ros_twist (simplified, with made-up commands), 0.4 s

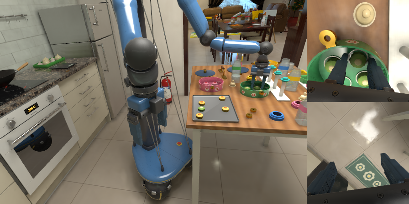R 491 -525 201, 0 0 -100, 0 100 0, 94. L 560 321 28, 0 0 -100, 98 19 0, 43. Base. Camera 801 -799 519, -63 61 -48, 73 68 -10

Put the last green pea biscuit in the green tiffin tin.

right_twist: {linear: {x: 0.000, y: 0.000, z: 0.000}, angular: {x: 0.00, y: 0.00, z: 0.00}}
right_gripper: {position: 0.094}
left_twist: {linear: {x: -0.035, y: -0.095, z: 0.097}, angular: {x: 0.00, y: 0.00, z: 0.00}}
left_gripper: {position: 0.043}
cmd_vel: {linear: {x: 0.000, y: 0.000}, angular: {z: 0.000}}
